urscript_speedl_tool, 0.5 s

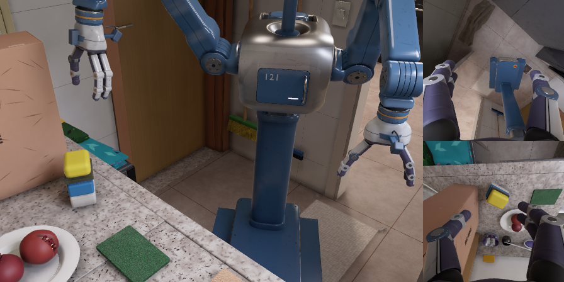R -293 364 851, -16 98 -8, 75 7 -66, 83, tips 0 -50 147, 12 50 148, -12 50 148. L 380 525 719, 0 100 0, -98 0 18, 126, tips 0 75 145, 12 -74 147, -12 -74 147. Camera 1584, 0 52 85, 100 0 0

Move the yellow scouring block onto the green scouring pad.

speedl(in_tool([-0.060, 0.029, 0.164, 0.10, -0.23, 0.64]), a=5) # right
rq_move(48) # right
set_thumb([0.000, 0.000, 0.000]) # right
set_index([0.000, 0.000, 0.000]) # right
set_middle([0.000, 0.000, 0.000]) # right
speedl(in_tool([0.000, 0.000, 0.000, 0.00, 0.00, 0.00]), a=5) # left
rq_move(0) # left
set_thumb([0.000, 0.000, 0.000]) # left
set_index([0.000, 0.000, 0.000]) # left
set_middle([0.000, 0.000, 0.000]) # left
